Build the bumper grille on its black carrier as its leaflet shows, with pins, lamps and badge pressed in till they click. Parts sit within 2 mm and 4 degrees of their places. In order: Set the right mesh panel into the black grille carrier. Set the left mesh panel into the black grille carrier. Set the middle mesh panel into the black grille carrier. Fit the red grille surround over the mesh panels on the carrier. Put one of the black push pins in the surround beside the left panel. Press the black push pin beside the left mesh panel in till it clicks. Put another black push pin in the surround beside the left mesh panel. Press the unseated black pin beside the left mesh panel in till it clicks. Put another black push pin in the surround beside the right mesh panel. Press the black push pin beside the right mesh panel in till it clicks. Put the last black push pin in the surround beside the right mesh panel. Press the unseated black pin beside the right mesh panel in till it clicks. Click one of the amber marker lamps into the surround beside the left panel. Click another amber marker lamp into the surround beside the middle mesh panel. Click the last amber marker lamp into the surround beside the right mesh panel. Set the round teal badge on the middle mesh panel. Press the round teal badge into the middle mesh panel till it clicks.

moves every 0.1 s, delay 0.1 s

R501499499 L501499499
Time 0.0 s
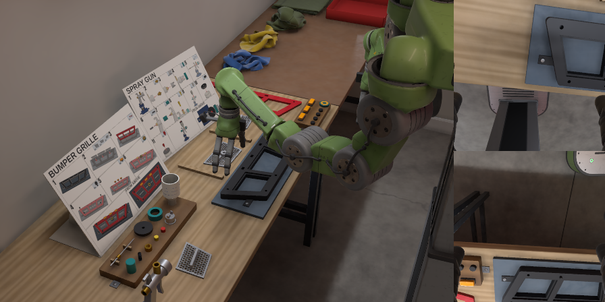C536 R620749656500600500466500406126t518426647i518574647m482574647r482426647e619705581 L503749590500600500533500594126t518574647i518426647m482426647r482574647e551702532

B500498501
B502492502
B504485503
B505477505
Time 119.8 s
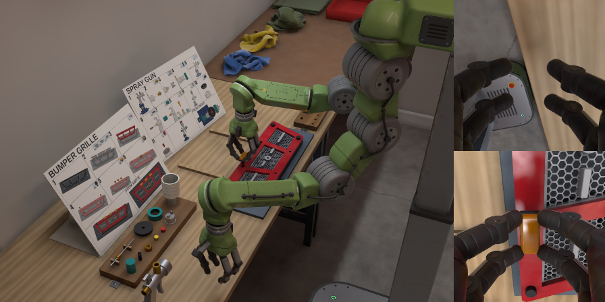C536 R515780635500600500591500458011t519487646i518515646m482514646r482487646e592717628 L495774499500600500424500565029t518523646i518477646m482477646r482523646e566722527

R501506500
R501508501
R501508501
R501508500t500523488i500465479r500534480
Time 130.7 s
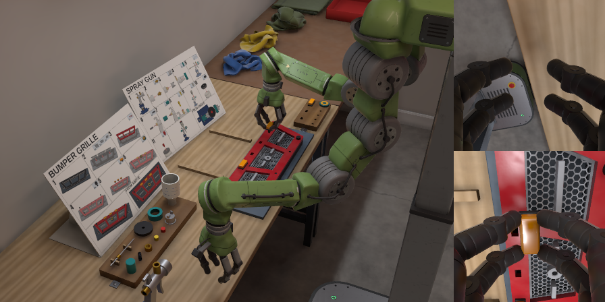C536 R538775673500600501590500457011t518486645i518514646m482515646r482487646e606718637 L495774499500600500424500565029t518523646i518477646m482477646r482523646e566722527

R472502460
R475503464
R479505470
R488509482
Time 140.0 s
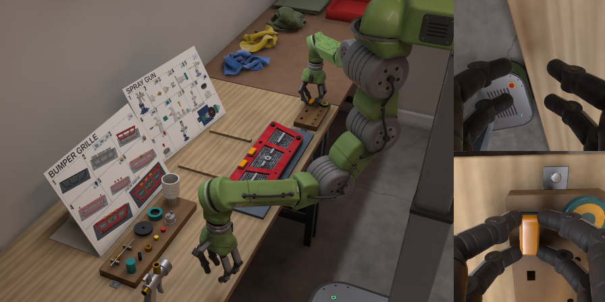C536 R588793749500600500591500458011t518487646i518515646m482513646r482486646e611707679 L495774499500600500424500565029t518523646i518477646m482477646r482523646e566722527

R501492499
R501488499
R500484499
R499480497
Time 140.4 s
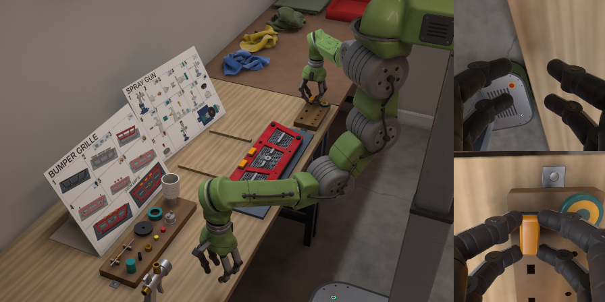C536 R589790749499600500591501458011t518487646i518515646m482513646r482486645e611707678 L495774499500600500424500565029t518523646i518477646m482477646r482523646e566722527

R496476493
R489476483
R479479469
R471484459
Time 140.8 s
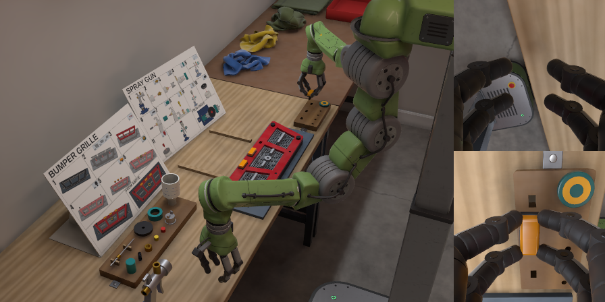C536 R585780744499600501591501458011t518487646i518515646m482513646r482486645e611708673 L495774500500600500424500565029t518523646i518477646m482477646r482523646e566722527

R468489456499500499500
R468493455
R468496455
R468498455
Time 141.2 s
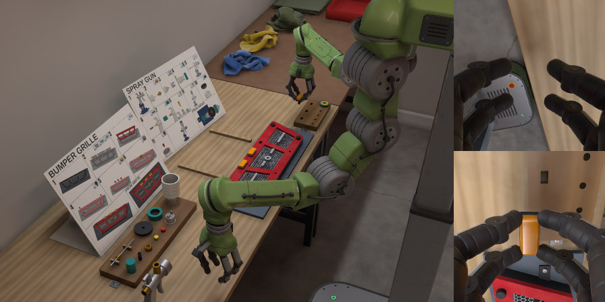C536 R571775725500600501591500457011t518487646i518515646m482513646r482486645e609713659 L495774499500600500424500565029t518523646i518477646m482477646r482523646e566722527

R468499455
R469499455
R469499455
R468500455
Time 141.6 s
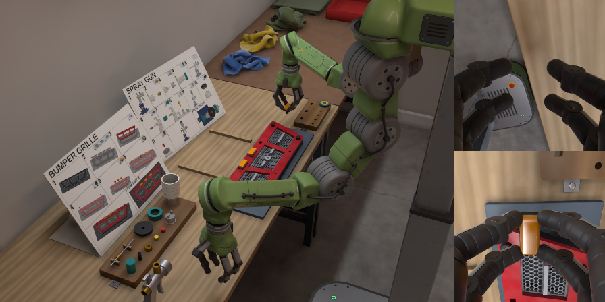C536 R557775706501600501591500458011t518487646i518515646m482513646r482486645e608716649 L495774499500600500424500565029t518523646i518477646m482477646r482523646e566722527

R468500455
R469500456
R469500456
R470502458
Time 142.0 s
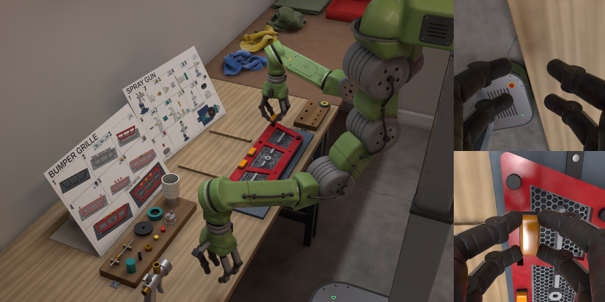C536 R543775687501600501591500457011t518487646i518515646m482513646r482486645e605717642 L495774499500600500424500565029t518523646i518477646m482477646r482523646e566722527

R474504462
R481508472
R490512485
R497511495
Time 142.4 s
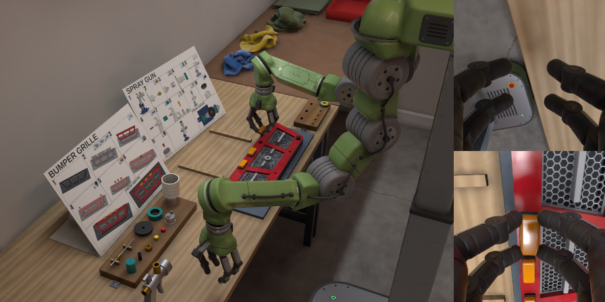C536 R533778672501600500591499457011t518487646i518515646m482513646r482486645e601718638 L495774499500600500424500565029t518523646i518477646m482477646r482523646e566722527

R500505499
hold
hold
hold
hold
